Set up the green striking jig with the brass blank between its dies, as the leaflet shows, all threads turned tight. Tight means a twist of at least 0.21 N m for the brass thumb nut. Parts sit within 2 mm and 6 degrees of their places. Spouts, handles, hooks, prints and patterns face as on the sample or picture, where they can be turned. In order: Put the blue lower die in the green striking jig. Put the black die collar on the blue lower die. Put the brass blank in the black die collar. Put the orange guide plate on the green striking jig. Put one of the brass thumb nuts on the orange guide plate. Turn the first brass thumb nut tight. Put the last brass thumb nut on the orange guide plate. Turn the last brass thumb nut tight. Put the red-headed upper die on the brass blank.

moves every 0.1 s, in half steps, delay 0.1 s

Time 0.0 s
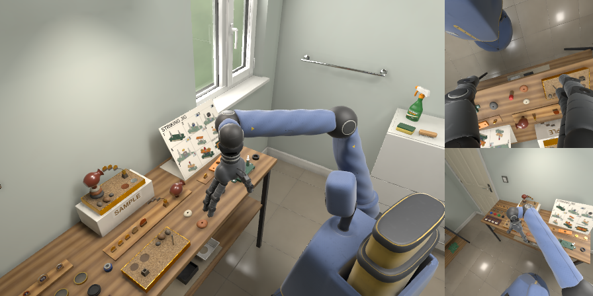C535 R507683435499600500418499443152t500408677i515590678m485590678e608634482

R502498498
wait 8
Rt500501500i500499500m500499500
R502496500t500509500i500491500m500491500
Rt500512500i500488500m500488500e507496495
R502496498t500511499i500489499m500489499
Rt500508499i500490499m500490499
Rt500507500i500489500m500489500
Rt500506500i500488500m500488500
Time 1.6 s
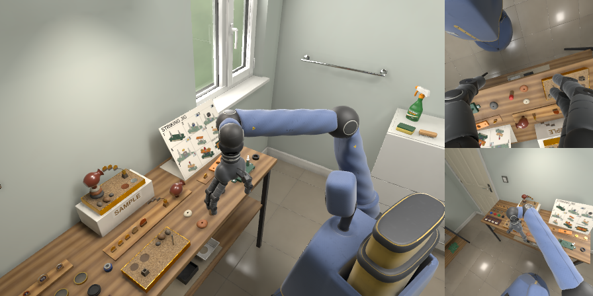C535 R507683435499600500418499443128t500423676i515574678m485574678e609633481

Rt500506500i500488500m500488500
Rt500507500i500488500m500488500
Rt500508500i500488500m500488500
R502496498t500508500i500488500m500488500
Rt500509500i500488498m500488498
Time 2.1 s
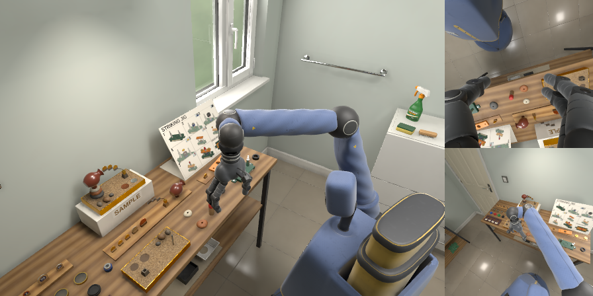C535 R507683435499600500418499443099t500434677i515555678m485555678e609633481

R502498498t500509500i500488493m500488493
Rt500510500i500488487m500488487
Rt500510500i500487485m500487485
Rt500510498i500489489m500489489
Rt500512490i500496494m500496494
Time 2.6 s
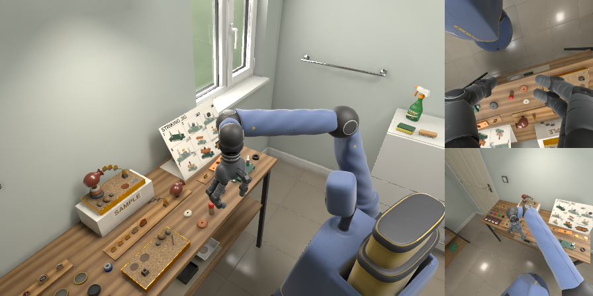C535 R507683435499600500418499443064t500448677i515535663m485535663e609633481

R502496498t500512485i500498498m500498498
R502490498t500512485i500497500m500497500e500492500
R502482500t500510490i500497500m500497500e502482498
R502476500t500506499i500499500m500499500e502476498
R502470498t500502503i500495498m500495498e500472500
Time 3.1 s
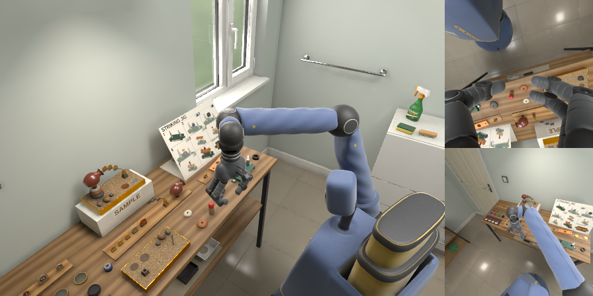C535 R507680435499600500418499443040t500467659i515529660m485529660e610630481

R502464498t500498500i500499500m500499500e498466500
R502458498t500500497e498460500
R502454498t500503498e497460505
R502448498t500503499e496460513
R500448500e496460513
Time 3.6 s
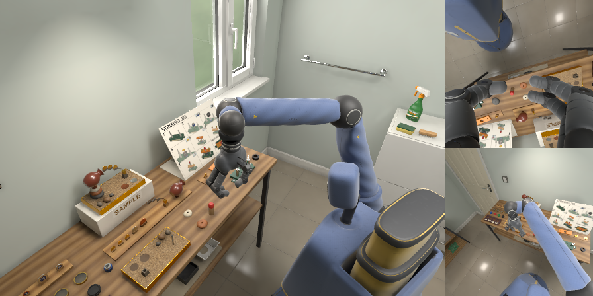C535 R507669434499600500418499443037t500469659i515528660m485528660e609619483

R500450500e497460507
R502456498e500458500
R504458497e500458498
R502454498e498458502
R502454498e498460502
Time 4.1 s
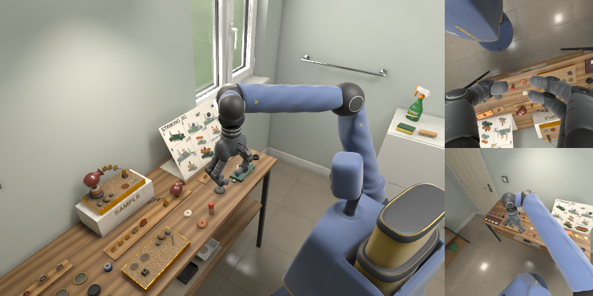C535 R507657435499600500418499443036t500470659i515528660m485528660e609608483

R502458498e500460500
R502462498e500460498
R502458498e498460502
R502458498e498460502
R502458498e498460500
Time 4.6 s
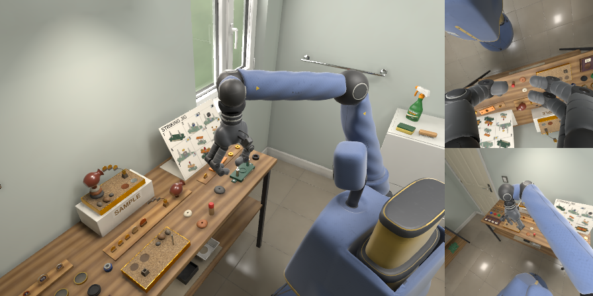C535 R507646435499600500418499443036t500470659i515528660m485528660e609597483

R502460498e500458498
R502456498e498458502
R502456498e498458502
R500454500e499458504
R502456498e498460502
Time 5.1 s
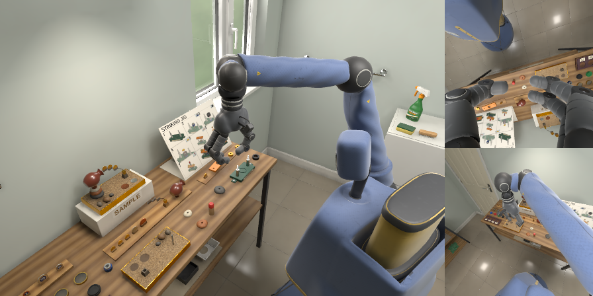C535 R507634435499600500418499443036t500470659i515528660m485528660e609586483

R502456498e498460502
R502458498e500460498
R502460498e500460498
R502460498e498460500
R502456498e498460502
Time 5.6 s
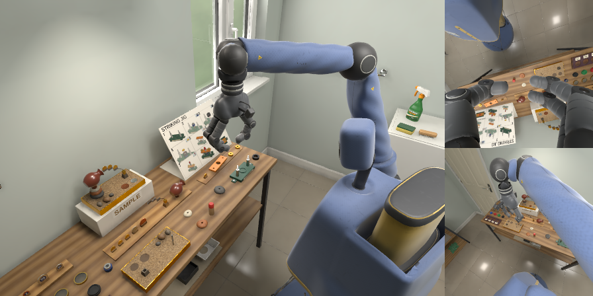C535 R507623435499600500418499443036t500470659i515528660m485528660e609574483

R502458498e498460502
R502456498e498460502
R502458498e498458500
R502458500e500458500
R502458498e498458500
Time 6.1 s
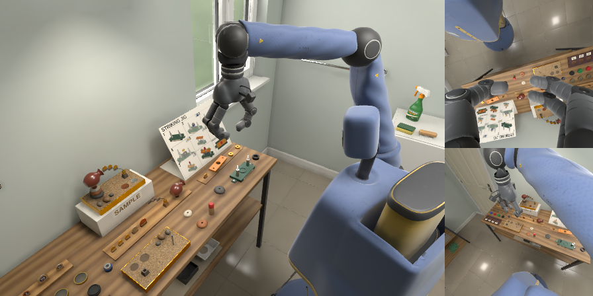C535 R507612435499600500418499443036t500470659i515528660m485528660e609563483

R502454498e499460504
R502456498e499460504
R502458498e498460500
R502458498e498458498
R502456498e498458502
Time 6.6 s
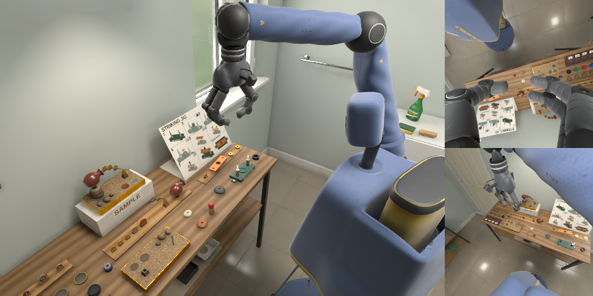C535 R507601435499600500418499443036t500470659i515528660m485528660e609552483

R502458498e500458500
R502456498e498460502
R502456498e498460502
R502460498e498460500
R504464497e501458494
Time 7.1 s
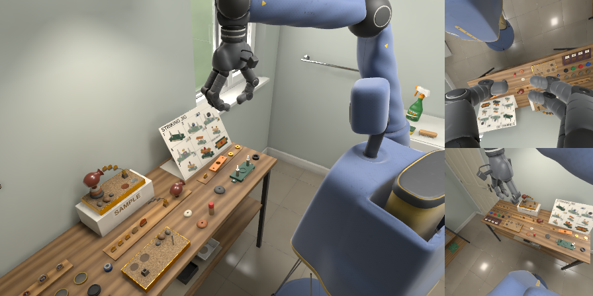C535 R507589435499600500418499443036t500470659i515528660m485528660e609540483

R502468498e502458488
R502474498e501468492
R502482498e498480498
R502490498e496492503
hold
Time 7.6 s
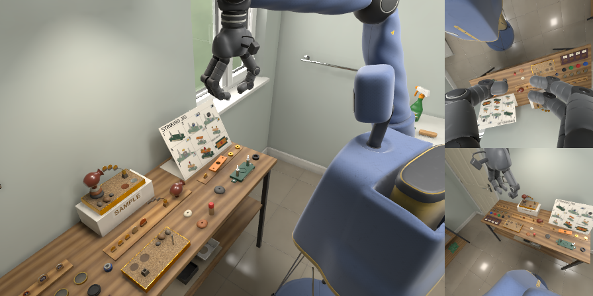C535 R507583435499600500418499443036t500470659i515528660m485528660e610533481

hold
hold
hold
B499503502
B495511507
B490520514
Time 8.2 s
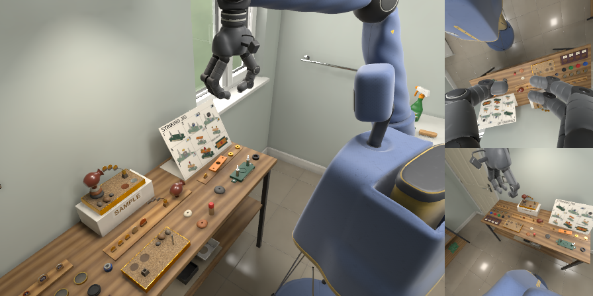C535 R507582434499600499418499443036t500470659i515528660m485528660e608533479

B486529520
R496500488 B482538526
B478545530
B474551535
B472555538
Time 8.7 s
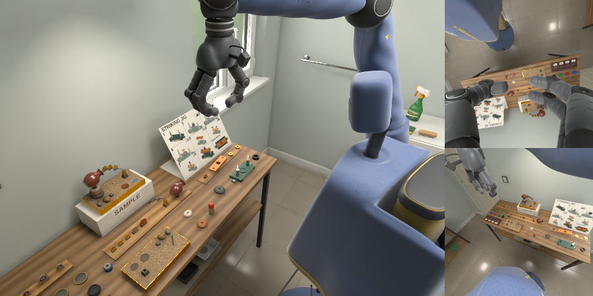C535 R496583403499600500423499436036t500470659i515528660m485528660e592533456

B470559541
B469560542
B470560541
B471558540
B472555538
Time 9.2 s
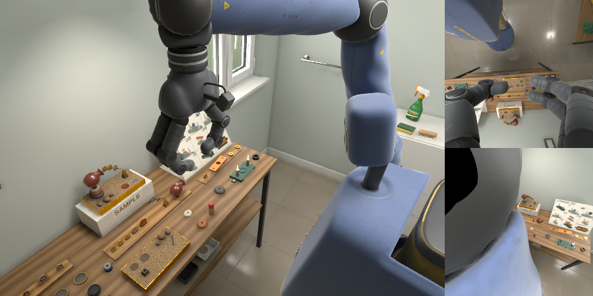C535 R486583351499600500434499425036t500470659i515528660m485528660e573533418

B474551535
B478545530
B482538525
B486529520
B490519514
